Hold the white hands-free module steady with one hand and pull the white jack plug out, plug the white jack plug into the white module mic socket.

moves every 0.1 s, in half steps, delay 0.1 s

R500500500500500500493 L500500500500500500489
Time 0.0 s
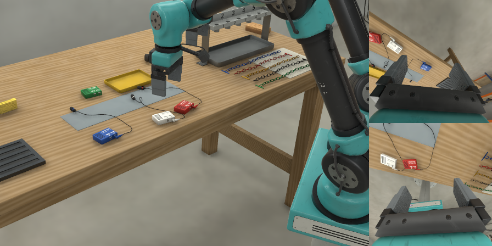C531 R516654651500600500538500593094 L492654559499600500462500408094

R499502496500498500500 L500504502502504502500
R497506492500494500487 L503508504506512503482
R492508489500492500500 L505512505513520504500
R490510485500490500493 L507518509515526508488
R489512479500486500500 L508520513516530510500
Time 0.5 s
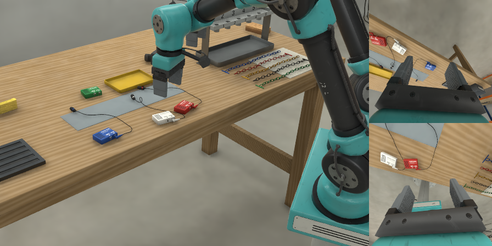C531 R515655649500600500533500594075 L493656560497600507452505413068

R487516476500484500500 L508520515518532512488
R484520474500484502500 L508518515518530512500
R484520474500482502500 L508518515516530514487
R484520474500482500500 L508520515516530516500
R484522472500482500500 L508520517516530516487
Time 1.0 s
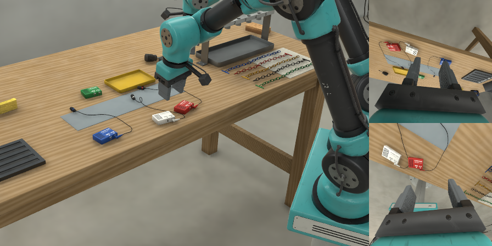C531 R511660642500600500518500598073 L495661565490597524427509432040

R484522472500482500500 L508518517514530516500
R484522474500482500500 L508516517513530518500
R482524474500482500500 L508516517513530518500
R484524472500480502500 L509518519513528520500
R484524472502482502500 L507518519513528520500
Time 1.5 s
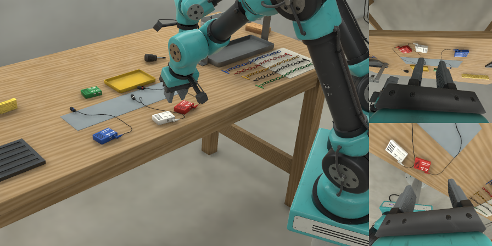C531 R506666635500600500501500600073 L497666570484590540410503457030

R484526472500482500500 L507516519511528523500
R484528472500482500500 L507516519510526525500
R484526472500482500500 L509516519510526525500
R482528472500482500500 L509516519510526525500
R482530472500482500500 L509514519510524525500
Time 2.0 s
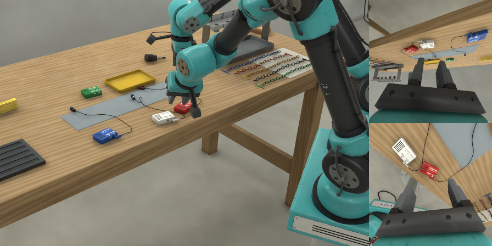C531 R502674627500600501483499599073 L500671575477581554403485481030

R482532470500482500500 L507514521508524527500
R484530472500482500500 L507516521508522529500
R484532472500480500500 L507518521506522529500
R484532472500482500500 L508516517504522530500
R482536470500482500500 L508516517504520532500
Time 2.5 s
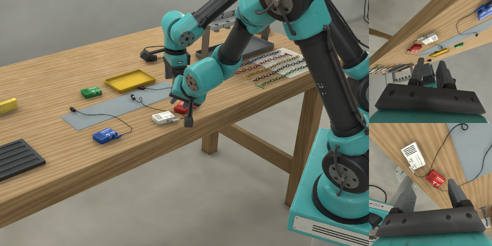C531 R497683619500600501465500594073 L502675581469568566409458502030

R482536470500482500500 L507516519504518532500
R484534474500482500500 L507516519502518532500
R487530476498484500500 L508518517502518532500
R489526479498488500500 L508518515500516532500
R492522483500490500500 L506518517499516535500
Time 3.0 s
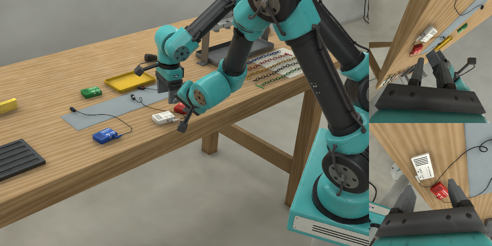C531 R493691612500600500452500587073 L504680585463557573425435513030

R494516489500492500500 L508518517499516535500
R495510493 L508518515498514533500
R497506496 L508516513498510529500
L507514509499508522500
L505508505500504514500
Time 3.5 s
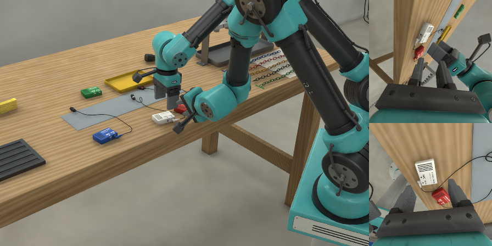C531 R491695610500600500448500585073 L506685589457545578452415522030

hold
L500500502500500502500
hold
hold
R493504495 L502502502498502502500
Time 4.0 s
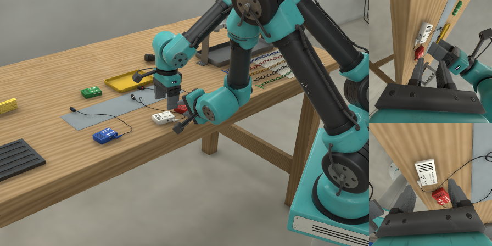C531 R491695610500600500448500585073 L506685590456544578455414522030

R484512486 L503506504499504508500
R475526477500498500500 L505508507498504516500
R468536472500498500494 L508510511497506523500
R468544474 L510512513495506525500
R475546481500500500491 L510514511495506525500
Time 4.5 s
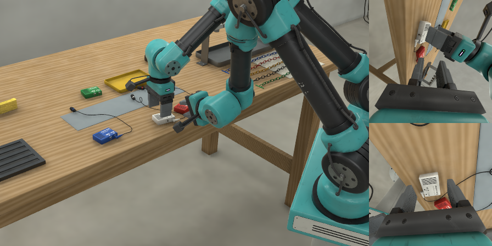C531 R485701605500600500447500585066 L508687592453539579468409526030

R486538490 L510510511497504521500
R493528495 L505508507498502514500
R498518498 L503504506497502508500
R500508500
hold
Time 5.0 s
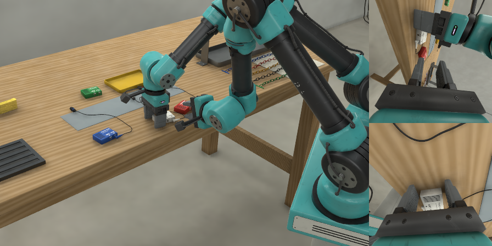C531 R483709603500600500447500585060 L510689594450535580482406529030

R500500500500500500470
hold
hold
hold
hold
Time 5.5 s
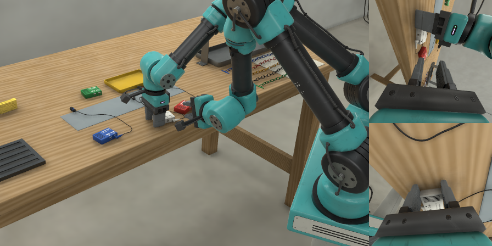C531 R483709603500600500447500585044 L510689594450535580482406529030

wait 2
R500494500498500500500 L498502502
R500488500495500497500 L497504505
R500484500489500493500 L493508507
R500486500484500490500 L489512510
R500490500482500488500 L486514514
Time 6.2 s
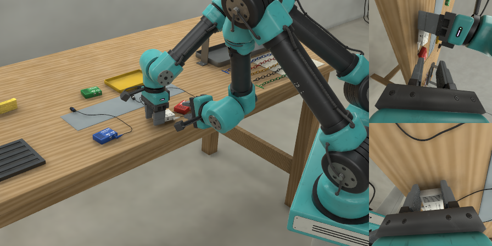C531 R483707602503600496447505585044 L509690595450535580482406529030

R502492498482500488500 L484518518
R502494498482500488500 L482520519
R500496500482500488500 L484520518
R500498500484500488500 L486516516
R500496500486500490500 L488514514
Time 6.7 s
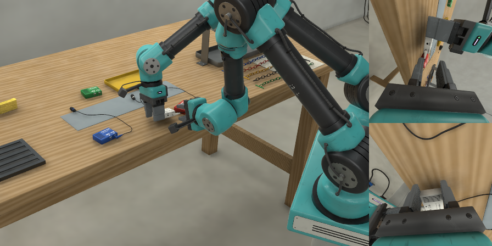C531 R483705602513597479449525582044 L505695599450535580482406529030

R500496500489500493500 L489512510
R500500502494500497500 L493508507
R500500500498500498500
hold
L500500500
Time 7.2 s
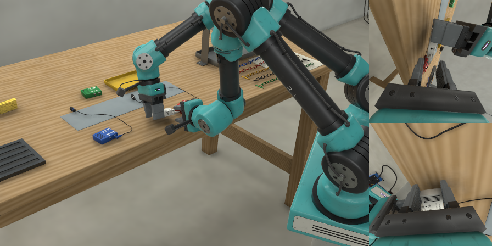C531 R483704602518594471450534580044 L502697602450535580482406529030

hold
hold
L499504510502500502495
L499508520502500502490
L495512525
L493510525500500500495
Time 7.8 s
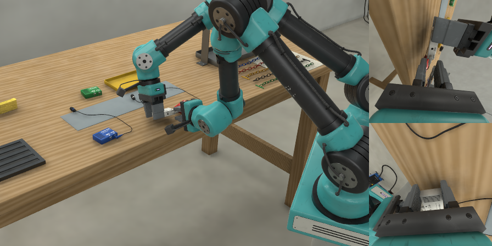C531 R483704602518594471450534580044 L502699605450534580482406528020

L493508521
L494506515
L495504507
hold
hold
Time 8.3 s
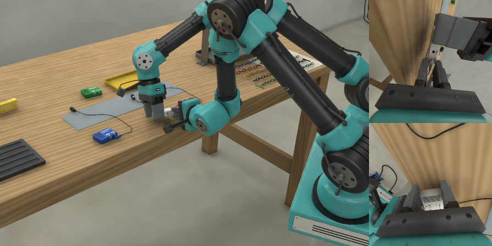C531 R483704602518594471450534580044 L500700609450534580482406529015

L500500500500500500485
hold
hold
hold
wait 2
L501498496500502500500
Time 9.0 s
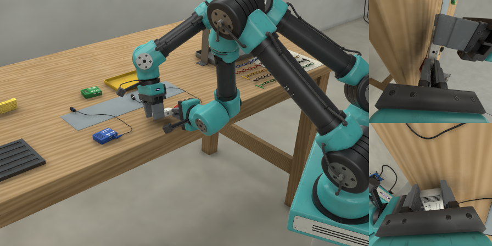C531 R483704602518594471450534580044 L500700609450534580482406529006

L505496491
L506494487
L510494486
L512494484
L510494484
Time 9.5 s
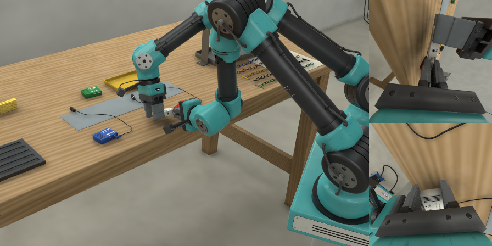C531 R483704602518594471451534580044 L502700606451534580482406529006

L502494486
L494496489
L489500491
L485502492500498500500
L485502494
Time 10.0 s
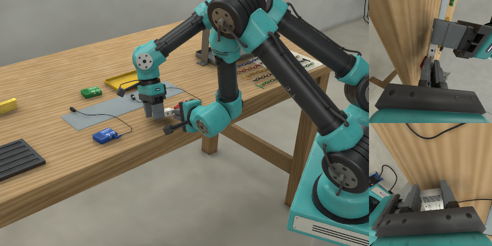C531 R483704602518594471450534580044 L501699603451534580482406529006

L490502499
hold
L498500500
hold
hold
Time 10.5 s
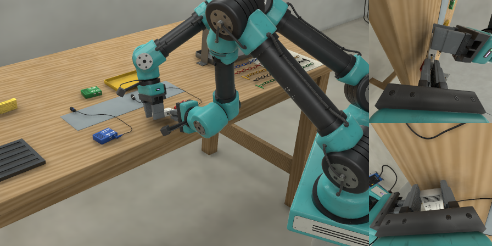C531 R483704602518594471450534580044 L499699603450534580482406529006

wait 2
L498502502
L497504505
L497504506
L495504509
L495504509
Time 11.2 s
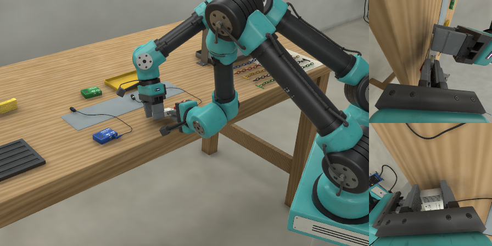C531 R483704602518594471450534580044 L498700604450534580482406529006

L495504511
L495504511
L495504511502500502500
L494506513
L494506513
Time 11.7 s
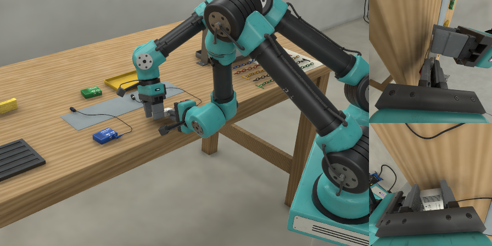C531 R483704603518594472449533579044 L497700606449532580483405528006

L494506515500500500500
L494506515
L496504515
hold
hold
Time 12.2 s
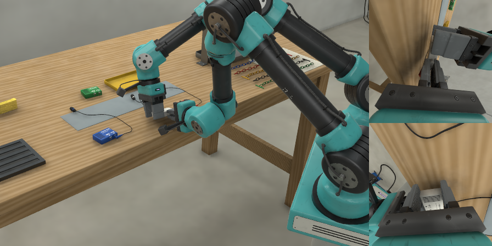C531 R483704603518594472449533579044 L496701608448532579483405527006

hold
L500502500
L501500494500504498500
L501498492
L501498494498502498500
hold
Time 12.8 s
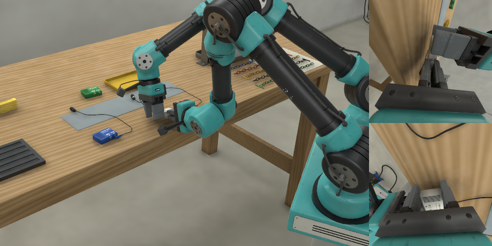C531 R483704602518594471450534580044 L497701606450533580483406528006

hold
R500500502500500500500
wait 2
L500500500
L500500500500500500510
L500500500500500500509
L500500500
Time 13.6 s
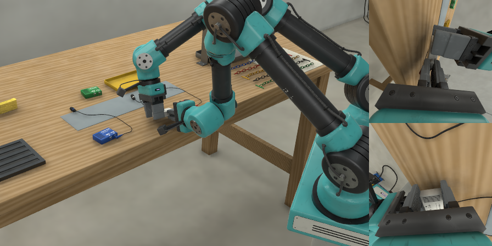C531 R483704602518594471451534580044 L497701606451534580482406529012

hold
L502498498
L508494487
L516486473500500500511
R500500500505500503500 L526476458
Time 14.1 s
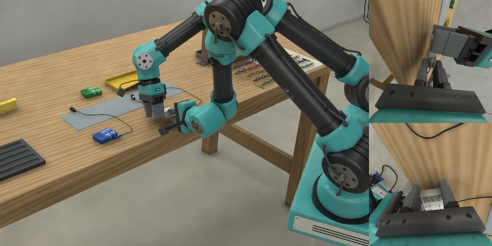C531 R483704602518594471451534580044 L498700604450534580482406529015

R500502500511500507500 L532468451
R498502498516500510500 L531462449
R498504500518500512500 L528462454
R500504500520500513500 L521468465
R500506502522500513500 L515476478
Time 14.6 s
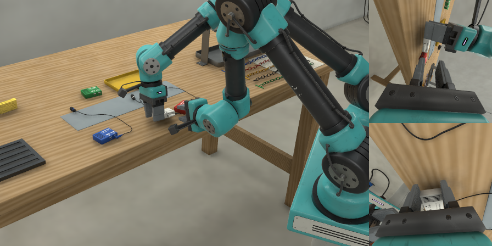C531 R483705602510598483448520583044 L506690591450534580482406529026

R500508500520500511500 L507488491
R500510500518500512500
R498512500513500508500 L500500500
R500514500509500505500
R500510500
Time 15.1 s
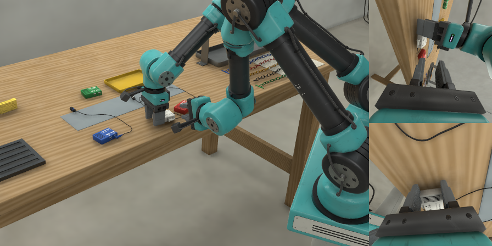C531 R483708602501600499447501585044 L507688589451534580482406529026

hold
hold
hold
R500500500500500500512
hold
hold
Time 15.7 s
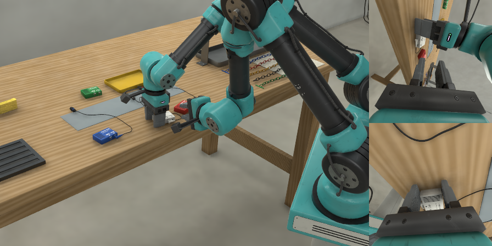C531 R483709602500600500447500585056 L507688589451534580482406529026

hold
R500492500500500500504
R500478500
R500458500500500500506
R500442502
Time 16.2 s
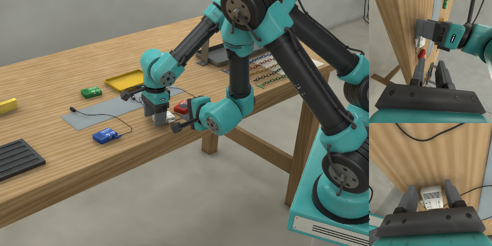C531 R483704603500600500447500585066 L507688589451534580482406529026

R500434500
R500432500
R500440500
R500454500
R500474500
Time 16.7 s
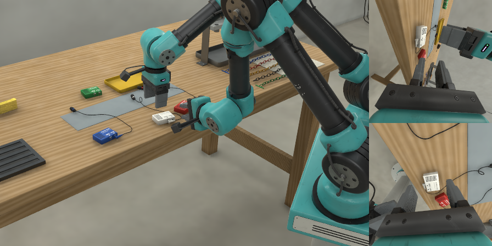C531 R483688603500600500447500585066 L507688589451534580482406529026

hold
R500498500
hold
hold
hold
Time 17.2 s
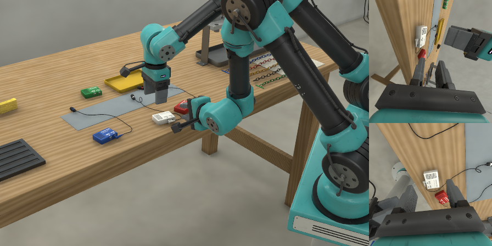C531 R483686603500600500447500585066 L507688589451534580482406529026

hold
hold
hold
hold
hold
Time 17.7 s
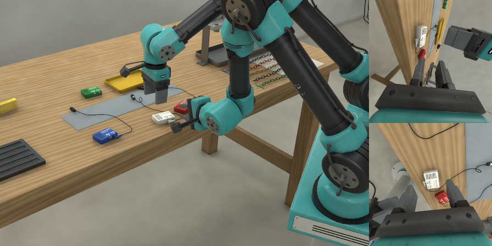C531 R483686603500600500447500585066 L507688589451534580482406529026

done
